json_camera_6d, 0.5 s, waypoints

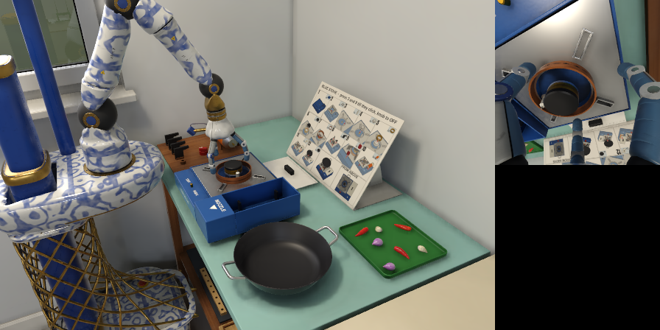R -73 -19 1312, 14 87 48, 49 -48 72, 124, tips 0 -71 147, 60 34 147, -60 35 147. Base. Camera 738, -5 -87 -50
{"arm": {"position": [-0.073, -0.019, 1.312], "rotation": [-0.859, -0.138, 0.493, 0.493, -0.482, 0.725], "gripper": 0.124, "thumb": [0.000, -0.071, 0.147], "index": [0.060, 0.034, 0.147], "middle": [-0.060, 0.035, 0.147]}, "base": [0.000, 0.000, 0.000]}

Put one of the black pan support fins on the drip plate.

{"arm": {"position": [-0.127, -0.045, 1.363], "rotation": [-0.961, -0.028, 0.273, 0.251, -0.496, 0.831], "gripper": 0.095, "thumb": [0.000, -0.057, 0.147], "index": [0.047, 0.027, 0.147], "middle": [-0.046, 0.026, 0.147]}, "base": [0.000, 0.000, 0.000]}
